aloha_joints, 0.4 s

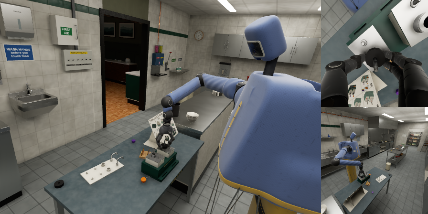R joints 87 61 -111 123 -70 -14 114, 562 -355 160, 0 1 -100, 81 58 0, 45, tips 0 -34 176, 15 33 177, -15 33 178. Torso joints 909. Base. Camera 250 842 921, 28 -90 -34, -94 -32 8
[1.525, 1.059, -1.946, 2.145, -1.226, -0.244, 1.997, 0.29, 0.000, -0.034, 0.176, 0.015, 0.033, 0.177, -0.015, 0.033, 0.178, 0.909, 0.000, 0.000, 0.000]

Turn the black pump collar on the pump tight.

[1.520, 1.059, -1.941, 2.145, -1.228, -0.245, 2.261, 0.19, 0.000, -0.002, 0.164, 0.015, 0.007, 0.169, -0.015, 0.006, 0.169, 0.910, 0.000, 0.000, 0.000]
